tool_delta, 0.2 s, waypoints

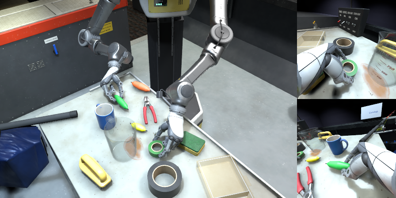R -183 761 877, 41 71 -57, -81 -1 -59, 11, tips 15 31 133, 17 69 135, 7 48 72, -11 44 63. L 0 768 587, -59 79 -18, -29 0 96, 42, tips 12 -9 134, 16 -87 136, 7 -47 80, -11 -43 71. Camera 796, -3 66 75, 100 5 0

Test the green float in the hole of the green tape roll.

R580508481510482474490t500513497i502488497m500501496r500500498 L471492439493500508483t500484499i501515499m500500494r500500496
